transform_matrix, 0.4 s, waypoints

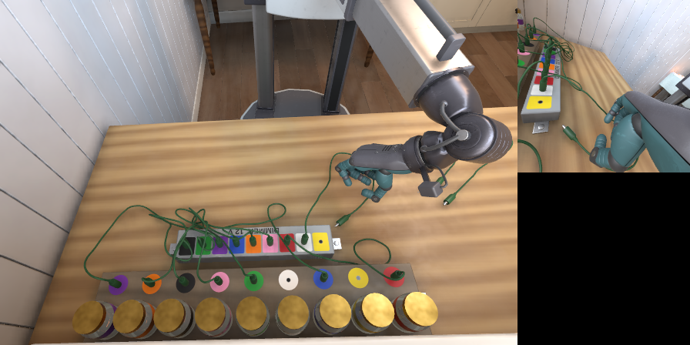R 705 120 55, 17 -14 -98, -53 -85 3, 8, tips 17 28 104, 18 66 106, 6 36 86, -9 31 78, -18 32 70. Base. Camera 1026 -17 582, -55 -11 -83, -12 99 -5
matrix: 0.830 -0.531 0.171 0.705 -0.514 -0.847 -0.137 0.120 0.217 0.026 -0.976 0.055; gripper: 0.008; thumb: 0.017 0.028 0.104; index: 0.018 0.066 0.106; middle: 0.006 0.036 0.086; ring: -0.009 0.031 0.078; little: -0.018 0.032 0.070
base: 0.000 0.000 0.000

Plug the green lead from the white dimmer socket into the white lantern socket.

matrix: 0.671 -0.714 0.200 0.741 -0.684 -0.700 -0.207 0.134 0.288 0.002 -0.958 0.036; gripper: 0.007; thumb: 0.017 0.030 0.104; index: 0.018 0.065 0.104; ring: -0.009 0.031 0.077; little: -0.018 0.032 0.071
